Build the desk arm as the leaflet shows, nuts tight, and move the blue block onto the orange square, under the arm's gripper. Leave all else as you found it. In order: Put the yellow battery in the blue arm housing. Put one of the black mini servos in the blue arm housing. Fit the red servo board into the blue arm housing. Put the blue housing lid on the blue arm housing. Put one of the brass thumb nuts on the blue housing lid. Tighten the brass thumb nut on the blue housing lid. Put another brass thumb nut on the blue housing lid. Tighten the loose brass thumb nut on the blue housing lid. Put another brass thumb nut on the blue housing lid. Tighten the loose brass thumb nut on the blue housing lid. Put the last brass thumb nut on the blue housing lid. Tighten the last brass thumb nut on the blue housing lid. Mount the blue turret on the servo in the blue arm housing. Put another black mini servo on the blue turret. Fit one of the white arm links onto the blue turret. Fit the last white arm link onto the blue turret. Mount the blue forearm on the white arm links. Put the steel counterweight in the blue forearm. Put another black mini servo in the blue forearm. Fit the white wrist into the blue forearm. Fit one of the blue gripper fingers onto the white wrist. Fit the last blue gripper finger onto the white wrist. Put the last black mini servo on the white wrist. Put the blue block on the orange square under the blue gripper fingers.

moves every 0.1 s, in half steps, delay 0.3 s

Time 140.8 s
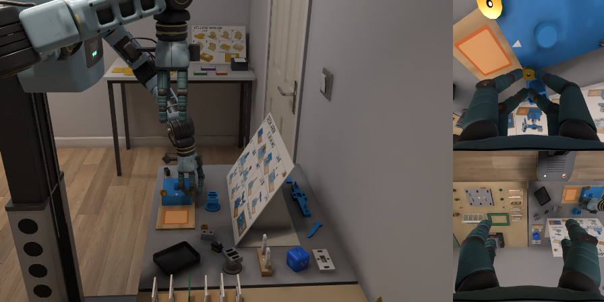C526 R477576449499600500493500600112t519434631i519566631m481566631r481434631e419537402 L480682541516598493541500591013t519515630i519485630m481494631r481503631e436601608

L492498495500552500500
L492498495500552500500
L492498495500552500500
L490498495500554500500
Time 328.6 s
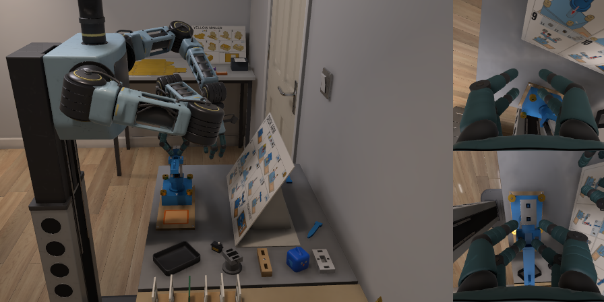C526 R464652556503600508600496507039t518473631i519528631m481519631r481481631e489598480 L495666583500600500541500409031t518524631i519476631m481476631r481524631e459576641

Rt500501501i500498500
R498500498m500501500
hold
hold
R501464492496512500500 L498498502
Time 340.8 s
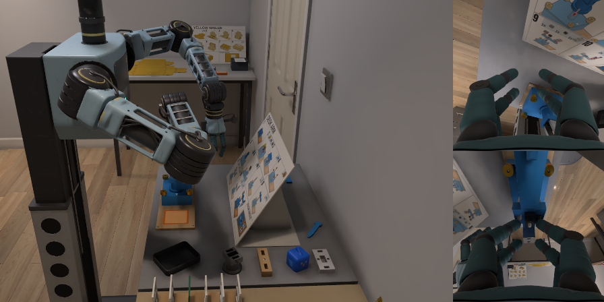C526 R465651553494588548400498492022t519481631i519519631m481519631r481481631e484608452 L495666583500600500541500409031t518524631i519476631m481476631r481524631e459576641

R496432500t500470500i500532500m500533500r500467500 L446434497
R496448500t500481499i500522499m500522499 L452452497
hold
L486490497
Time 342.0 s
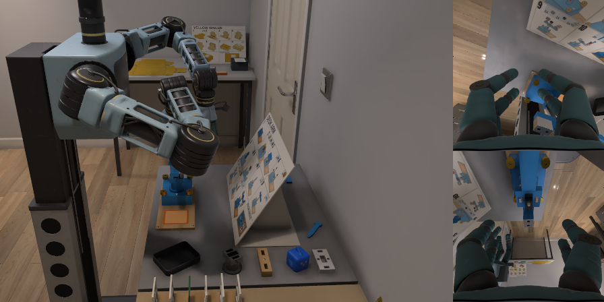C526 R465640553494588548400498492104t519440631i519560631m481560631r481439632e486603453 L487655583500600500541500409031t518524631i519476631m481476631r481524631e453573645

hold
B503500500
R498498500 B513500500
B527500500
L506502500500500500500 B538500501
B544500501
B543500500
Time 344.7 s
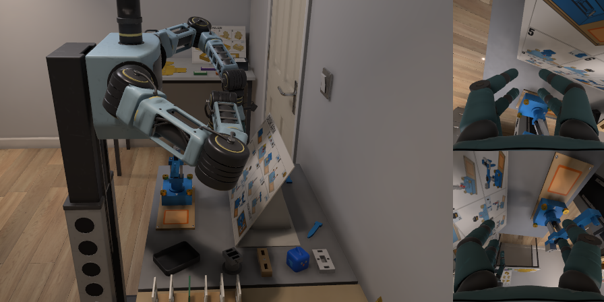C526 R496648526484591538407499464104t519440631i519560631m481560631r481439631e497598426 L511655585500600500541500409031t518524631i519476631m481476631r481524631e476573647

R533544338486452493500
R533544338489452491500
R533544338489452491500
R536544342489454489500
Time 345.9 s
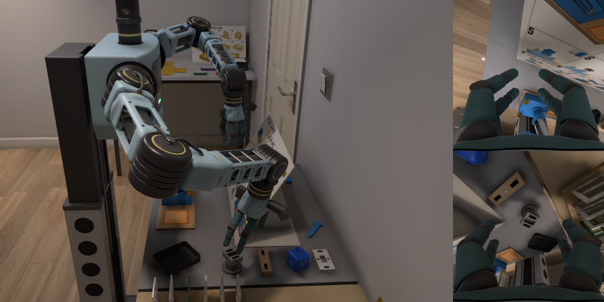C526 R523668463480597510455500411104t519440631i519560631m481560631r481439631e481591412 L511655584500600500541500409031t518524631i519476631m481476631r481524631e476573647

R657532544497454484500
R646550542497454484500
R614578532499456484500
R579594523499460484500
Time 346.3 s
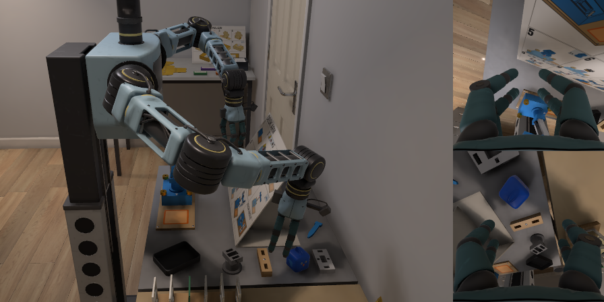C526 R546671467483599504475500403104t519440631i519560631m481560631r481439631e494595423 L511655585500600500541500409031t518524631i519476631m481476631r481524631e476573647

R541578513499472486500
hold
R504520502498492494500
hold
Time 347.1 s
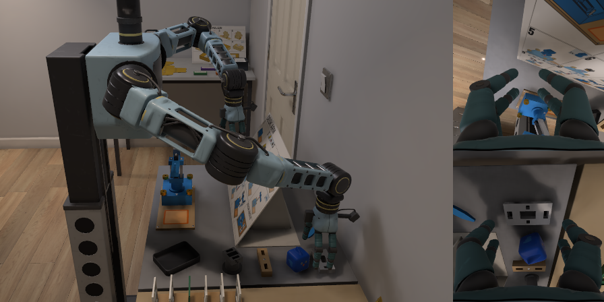C526 R568687473493600500506500400104t519440631i519560631m481560631r481439631e507604445 L511655585500600500541500409031t518524631i519476631m481476631r481524631e476573647

hold
R500516498t500506500i500495500m500495500r500504500
R504532498
R504544500t500505500i500495500m500495500
R502542500t500505500i500495500m500495500r500504499
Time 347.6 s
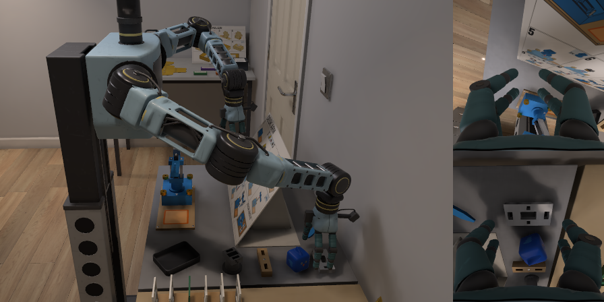C526 R568688473493600499506500400102t519441631i519560631m481559631r481440632e507604445 L511655585500600500541500409031t518524631i519476631m481476631r481524631e476573647

R498528500t500505500i500495500m500495500
R498514500t500505500i500495500m500495500r500504500
Rt500505500i500495500m500495500r500505500
Rt500505500i500495500m500495500r500505500
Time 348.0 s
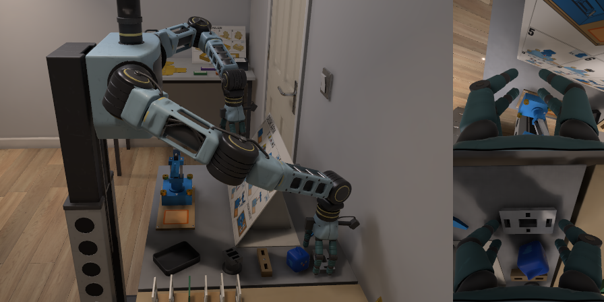C526 R569694473493600500506500400088t519449631i519553631m481553631r481445631e507607450 L511655585500600500541500409031t518524631i519476631m481476631r481524631e476573647

Rt500506500i500495500m500495500r500505500
Rt499500500i500501500m500495500r500505500
Rt500499500i500501500m500495500r500505500
Rm500495500r500505500
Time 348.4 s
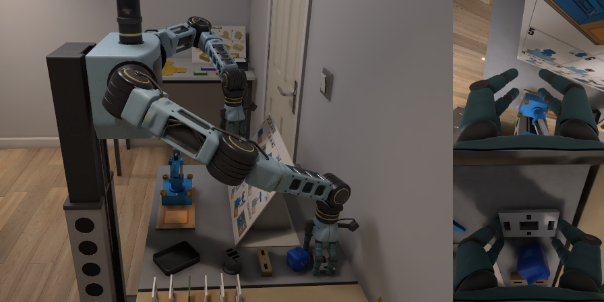C526 R569695473493600499506500400081t519453631i519550631m481547631r481450631e507607451 L511655585500600500541500409031t518524631i519476631m481476631r481524631e476573647

Ri500499500m500495500r500505500
Rm500495500r500505500
Rm500495500r500505500
Rm500495500r500505500
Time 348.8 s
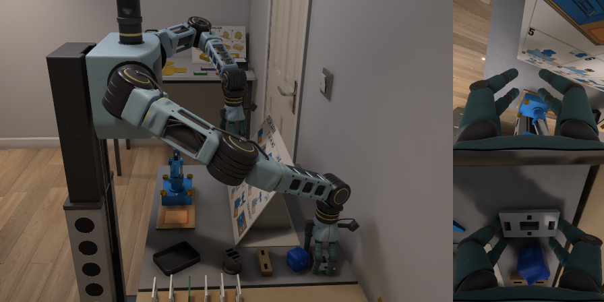C526 R569695473493600499506500400083t519452631i519551631m481542631r481456631e507607450 L511655585500600500541500409031t518524631i519476631m481476631r481524631e476573647

Rm500495500r500505500
Rm500495500r500505500
Rm500495500r500505500
Rm500495500r500505500
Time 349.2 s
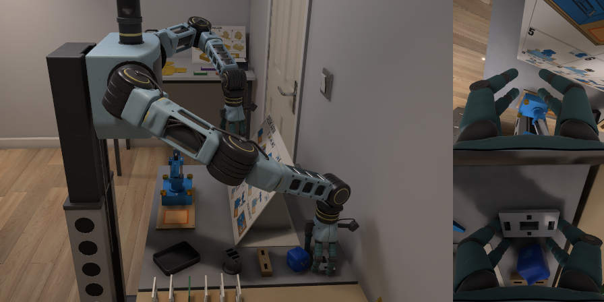C526 R569695473493600499506500400083t519452631i519551631m481536631r481461631e507607450 L511655585500600500541500409031t518524631i519476631m481476631r481524631e476573647

Rm500495500r500505500
Rm500495500r500505500
Rm500495500r500505500
Rm500495500r500505500
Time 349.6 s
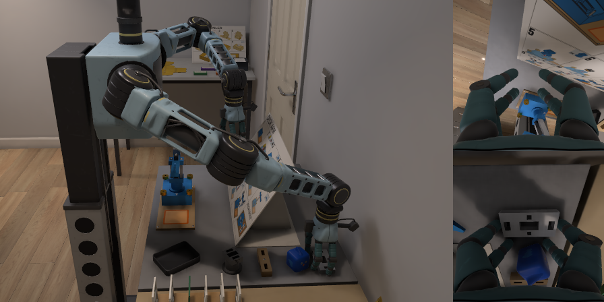C526 R569695473493600499506500400083t519452631i519551631m481532631r481466631e507607450 L511655585500600500541500409031t518524631i519476631m481476631r481524631e476573647

Rm500495500r500505500
Rm500495500r500505500
Rm500495500r500505500
Rm500495500r500505500
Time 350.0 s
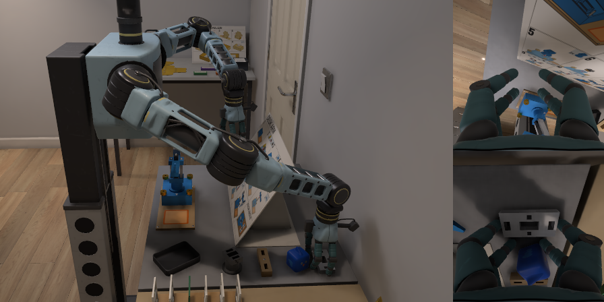C526 R569695473493600499506500400083t519452631i519551631m481526631r481472631e507607450 L511655585500600500541500409031t518524631i519476631m481476631r481524631e476573647

Rm500495500r500505500
Rm500495500r500505500
Rm500495500r500505500
Rm500495500r500505500
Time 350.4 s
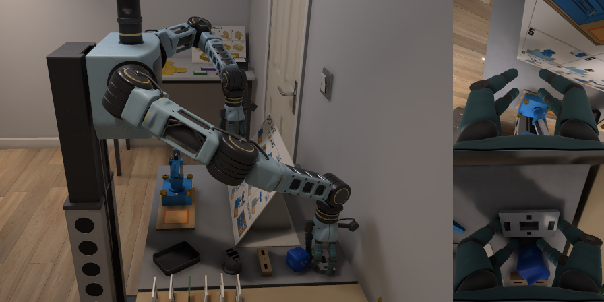C526 R569695473493600499506500400083t519452631i519551631m481520631r481477631e507607450 L511655585500600500541500409031t518524631i519476631m481476631r481524631e476573647

Rm500495500r500505500
Rm500495500r500505500
Rm500495500r500505500
Rm500495500r500505500
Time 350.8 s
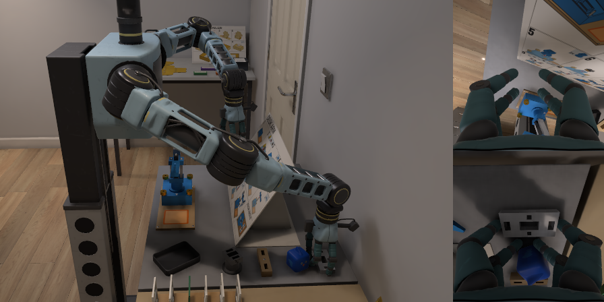C526 R569695473493600499506500400083t519452631i519551631m481514631r481483631e507607450 L511655585500600500541500409031t518524631i519476631m481476631r481524631e476573647

Rm500495500r500505500
Rm500495500r500505500
Rm500495500r500505500
Rr500505500
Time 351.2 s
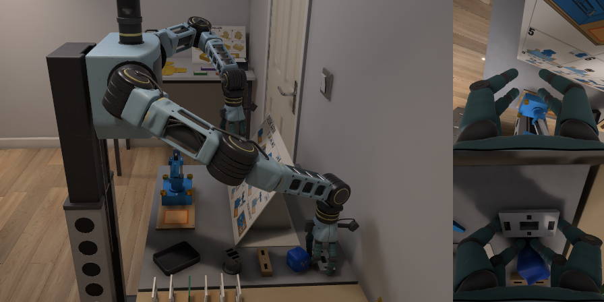C526 R569695473493600499506500400083t519452631i519551631m481509631r481489631e507607450 L511655585500600500541500409031t518524631i519476631m481476631r481524631e476573647

Rt500505501i500493501m500495498r500505498
Rt500514500i500479500m500484490r500516491
Rt500523498i500466497m500474482r500526483
Rt500525497i500462495m500471480r500528481
Rt500525497i500461494m500471480r500529481
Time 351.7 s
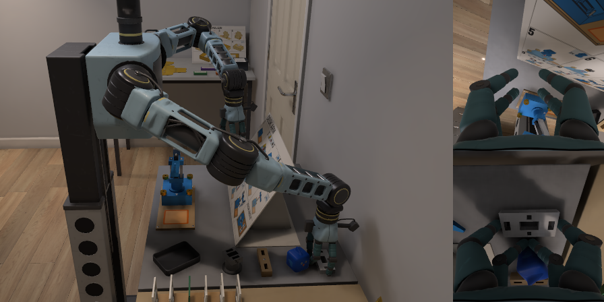C526 R569695473493600499506500400080t519453631i519550631m481505631r481493631e507607450 L511655585500600500541500409031t518524631i519476631m481476631r481524631e476573647

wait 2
R496458500
R490416497
R464380492
R433372482
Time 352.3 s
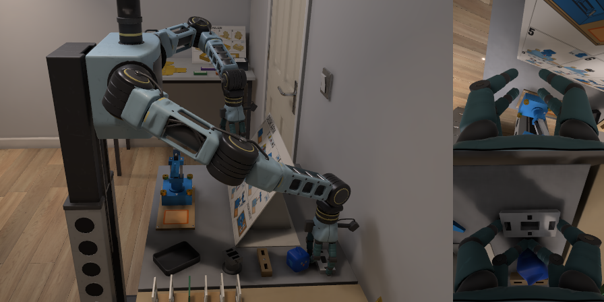C526 R569694473493600499506500400077t519455631i519549631m481504630r481494630e507607450 L511655585500600500541500409031t518524631i519476631m481476631r481524631e476573647

R394394471
R362424463
R340452459
R328466459
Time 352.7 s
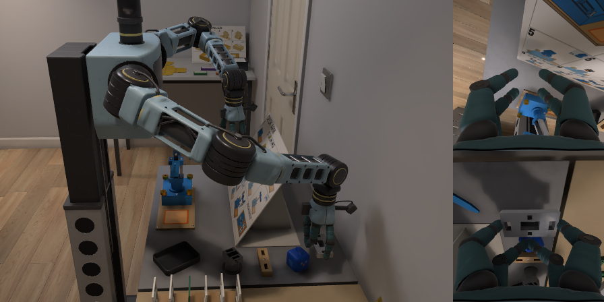C526 R562676472494600499506500400077t519455631i519549631m481504630r481494630e502598433 L511655585500600500541500409031t518524631i519476631m481476631r481524631e476573647

R324474460
R324478464
R325484484
R329492513
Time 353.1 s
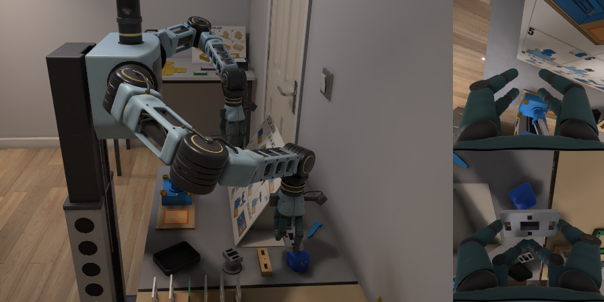C526 R537670465495600499506500400077t519455631i519549631m481504630r481494630e486593416 L511655584500600500541500409031t518524631i519476631m481476631r481524631e476573647

R348502558
R371512598e517520511
R391522629
R408532642500500502500
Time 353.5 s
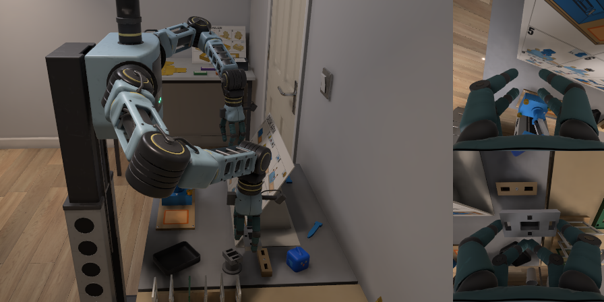C526 R511668465495600499506499400077t519455631i519549631m481504630r481494630e472589407 L511655584500600500541500409031t518524631i519476631m481476631r481524631e476573647

R419556637
R430582622
R448608587502502500500
R468618554
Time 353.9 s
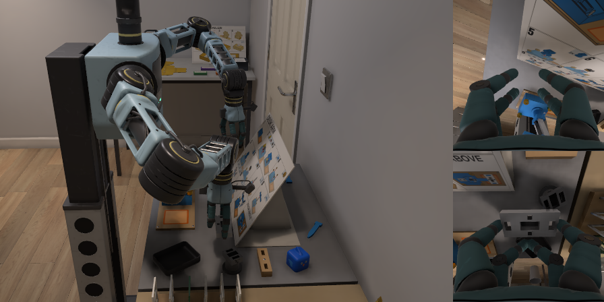C526 R496673486493600498506499400077t519455631i519549631m481504630r481494630e483598415 L511655585500600500541500409031t518524631i519476631m481476631r481524631e476573647

R482592525
R491556509
hold
hold
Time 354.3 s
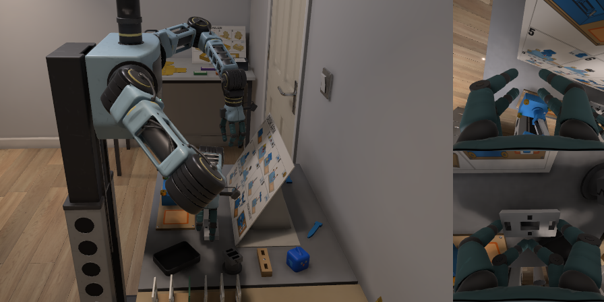C526 R490688497493600498506499400077t519455631i519549631m481504630r481494630e489608424 L511655585500600500541500409031t518524631i519476631m481476631r481524631e476573647

hold
hold
hold
hold
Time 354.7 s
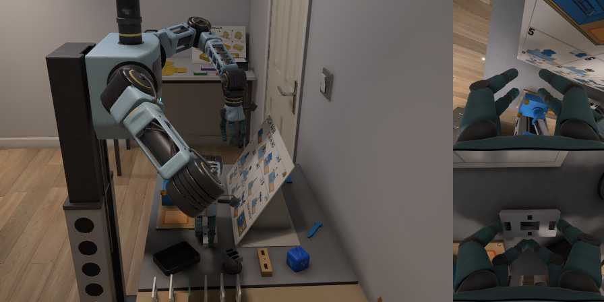C526 R490693497493600499506499400077t519455631i519549631m481504630r481494630e489612426 L511655585500600500541500409031t518524631i519476631m481476631r481524631e476573647

hold
R500500500
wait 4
R498504500
R498508500
R498514500
R498514500
R498512500
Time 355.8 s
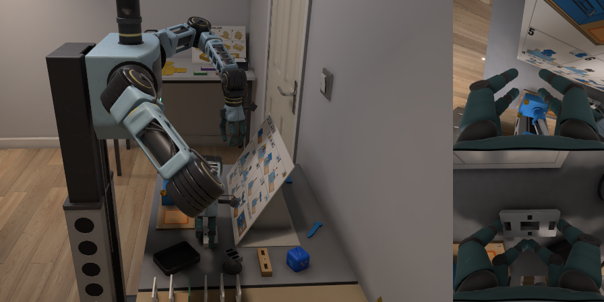C526 R490693497493600499506499400077t519455631i519549631m481504630r481494630e489612426 L511655585500600500541500409031t518524631i519476631m481476631r481524631e476573647

hold
hold
R498500500
hold
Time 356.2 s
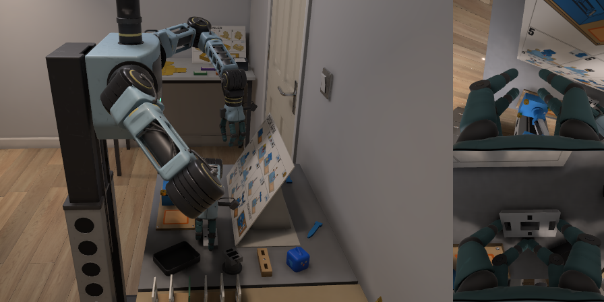C526 R490695497493600499506499400077t519456631i519549631m481504630r481494630e489613427 L511655585500600500541500409031t518524631i519476631m481476631r481524631e476573647

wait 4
Rt500513500i500478500m500483491r500517491
R500500498t500501500i500498500m500498499r500502499
Rt500498500i500502500m500502500r500498500
Rt500496500i500504500m500504500r500496500
Rt500492500i500508500m500513500r500487500
Rt500479500i500516500m500537501r500463501
Rt500485500i500513500m500547500r500455500
Rt500492500i500507500
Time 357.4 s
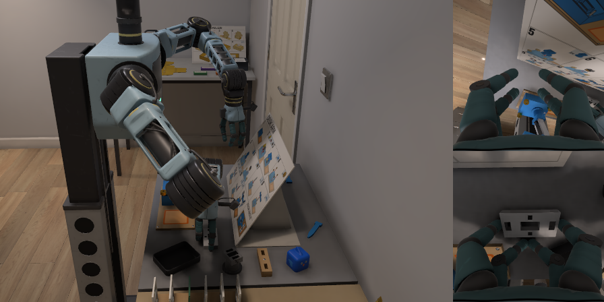C526 R490695497493600499506499400084t519452631i519553631m481507631r481491631e489613427 L511655585500600500541500409031t518524631i519476631m481476631r481524631e476573647

Rt500504500m500523498r500479498
Rt500507500i500496500r500491499
Ri500493500
Ri500492500
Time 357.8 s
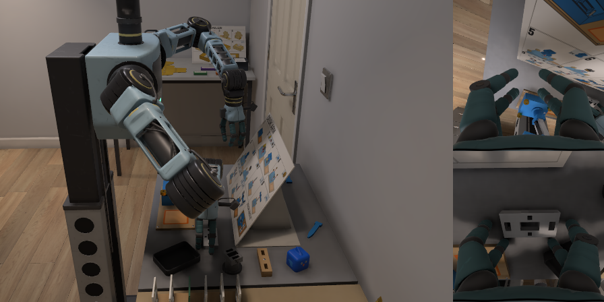C526 R490695497493600499506499400112t519436631i519566631m481547632r481452632e489613427 L511655585500600500541500409031t518524631i519476631m481476631r481524631e476573647

hold
hold
hold
hold
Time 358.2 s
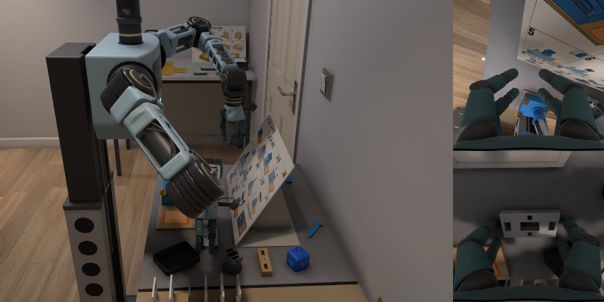C526 R490695497493600499506499400100t519443631i519559631m481557631r481443631e489613427 L511655585500600500541500409031t518524631i519476631m481476631r481524631e476573647

R504466500498482498500t500511500i500490500m500489500r500511500
R514434501500462498500t500512500i500488500m500488500r500512500
R530408502500428496500t500512500i500489500m500488500r500512500
R544400501500402496500t500505500i500489500m500490500r500510500
R552398501502382496500t500505500i500496500m500495500r500505500
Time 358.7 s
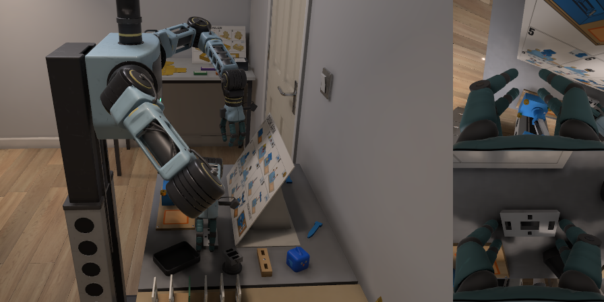C526 R491693497494600499509499400089t519448631i519553631m481552631r481448631e489612427 L511655585500600500541500409031t518524631i519476631m481476631r481524631e476573647

R556398502502372496500t500505500i500496500m500495500r500505500
R558398502502368496500t500502500i500497500m500496500
R558398502502366498500t500509500i500485499m500485499r500515499
R558398500504366498500t500504500i500494500m500494500r500506500
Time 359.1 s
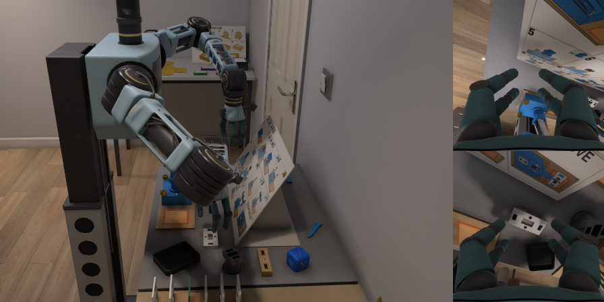C526 R498676498498600497563500422068t519458631i519543631m481542631r481458631e494602425 L511655585500600500541500409031t518524631i519476631m481476631r481524631e476573647

R554402502504374500500t499500500i500501500m500502500r500498500
R540428501504408500500t500496500
R522458499502446500500t500497500
hold
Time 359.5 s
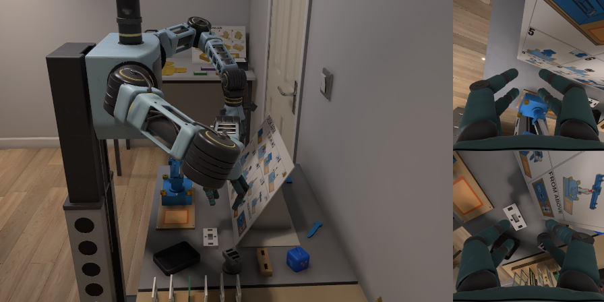C526 R508660498500600499598500482055t519463631i519535631m481534631r481466631e496592424 L511655585500600500541500409031t518524631i519476631m481476631r481524631e476573647

R502494500
hold
hold
B499500500
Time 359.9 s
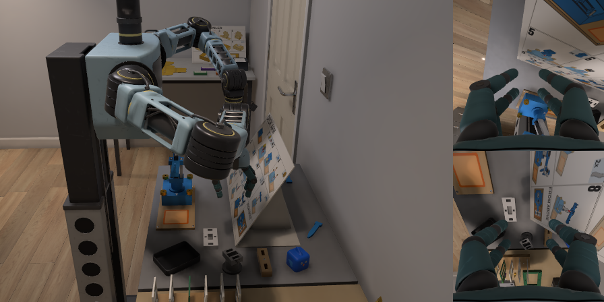C526 R511655498500600500600500506062t519461631i519539631m481539631r481461631e497589424 L511655585500600500541500409031t518524631i519476631m481476631r481524631e476573647

B490500500
B476500500
B463500500
B461500500
B468500500
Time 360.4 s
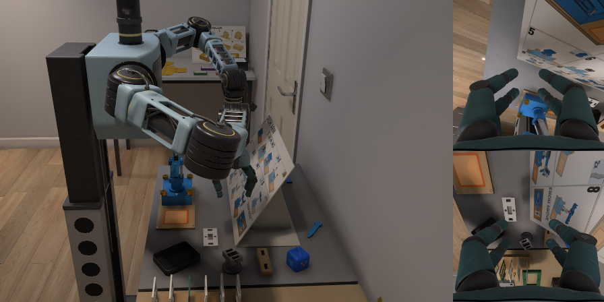C526 R510655498500600500600500506063t519461631i519539631m481539631r481461631e496589424 L511655585500600500541500409031t518524631i519476631m481476631r481524631e475573647

B484500500
hold
hold
hold
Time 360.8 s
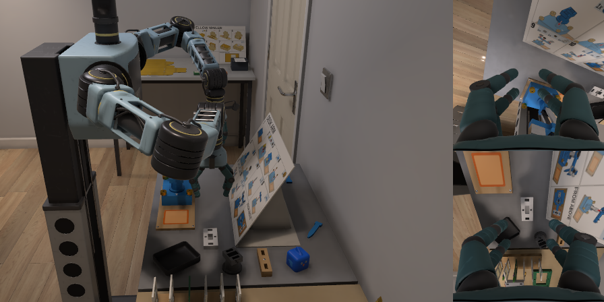C526 R492654497501600500600499506063t519461631i519540631m481539631r481460631e480589423 L492654583501600500541500409031t518524631i519476631m481476631r481524631e460573646

hold
hold
hold
hold
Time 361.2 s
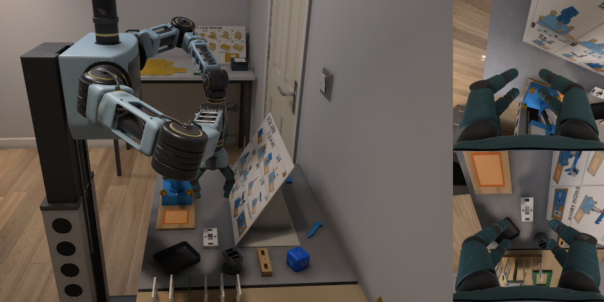C526 R496656497499600500600501506063t519461631i519540631m481539631r481460631e481589423 L497656584499600500541500409031t518524631i519476631m481476631r481524631e460573646

hold
hold
hold
hold
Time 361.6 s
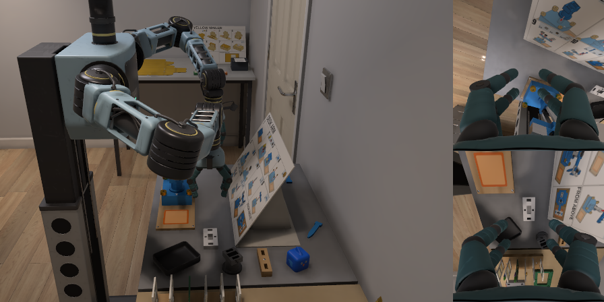C526 R494655497500600500600500506063t519461631i519540631m481539631r481460631e481589423 L495655584500600500541500409031t518524631i519476631m481476631r481524631e460573646

R496532500
R498570500
R498614500
R498638500
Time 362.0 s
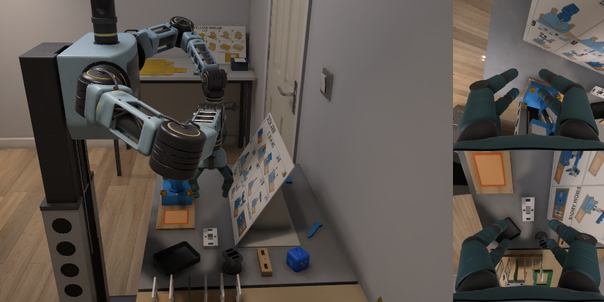C526 R495655497500600500600500506063t519461631i519540631m481539631r481460631e481589423 L495655583500600500541500409031t518524631i519476631m481476631r481524631e460573646

R496646500
R494638498
R494600498
hold
